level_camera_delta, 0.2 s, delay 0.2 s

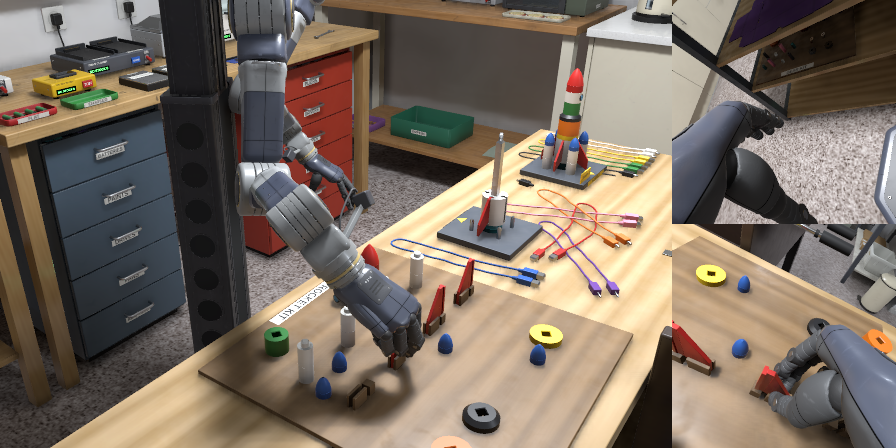R 83 583 779, 17 96 24, 81 1 -59, 4, tips 15 36 124, 24 54 126, 7 55 126, -10 40 66, -21 39 59. L -28 777 1650, 0 100 0, -99 0 13, 96, tips 15 12 123, 21 -106 124, 4 -106 125, -13 -107 122, -28 -104 102. Base. Camera 1428, -1 45 89, 100 1 0

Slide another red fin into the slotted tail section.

R504454506500497500497t501509497i499494498m499493497r500500497l500500497 L500500500 B500500500
